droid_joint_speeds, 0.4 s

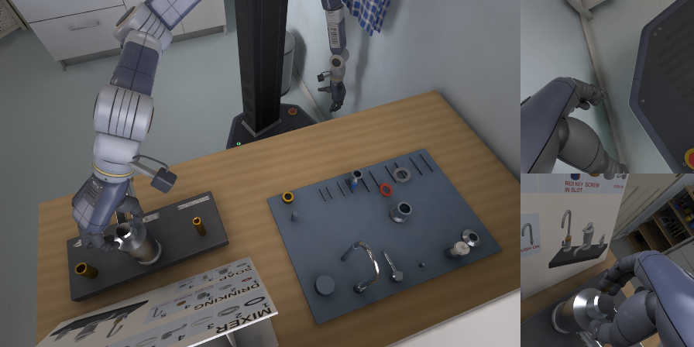R joints 79 71 -61 59 30 -77 48, 420 -723 983, 0 0 -100, 22 -97 0, 41, tips 15 19 124, 24 74 125, 7 74 125, -10 40 63, -22 40 58. L joints -12 -20 14 39 22 -13 -23, 82 239 436, -49 0 -87, -87 0 49, 96, tips 15 12 123, 21 -106 124, 4 -106 125, -13 -107 122, -28 -104 102. Torso joints 602. Base. Camera 720 -631 1505, -40 30 -86, 60 80 0

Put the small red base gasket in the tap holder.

[-0.01, 0.06, 0.04, 0.01, 0.03, -0.07, -0.03, 0.57, 0.000, 0.000, 0.000, 0.000, 0.000, 0.000, 0.000, 0.000, 0.000, 0.000, 0.000, 0.006, 0.000, 0.000, 0.000, 0.00, 0.00, 0.00, 0.00, 0.00, 0.00, 0.00, 0.00, 0.000, 0.000, 0.000, 0.000, 0.000, 0.000, 0.000, 0.000, 0.000, 0.000, 0.000, 0.000, 0.000, 0.000, 0.000, 0.000, 0.000, 0.000, 0.000]
